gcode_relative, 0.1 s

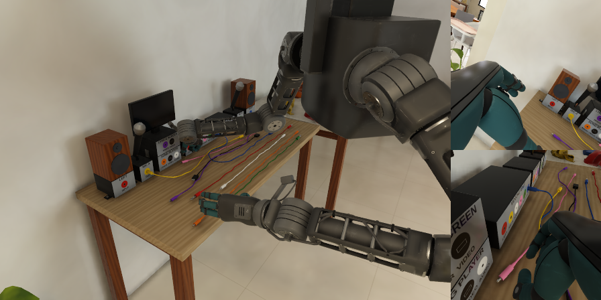R 433 -505 78, 35 -31 -88, -71 -71 -3, 9, tips 17 30 106, 18 64 108, 6 43 74, -10 40 66. L 348 100 247, 9 -89 -44, -99 -2 -15, 96, tips 15 12 123, 21 -106 124, 4 -106 125, -13 -107 122. Base. Camera 447 744 726, -14 -88 -46, -99 16 -1

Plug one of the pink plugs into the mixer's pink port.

T1 G91 G1 X-5.3 Y-5.5 Z-9.8 A-0.1 B0.4 C0.2 S9.0
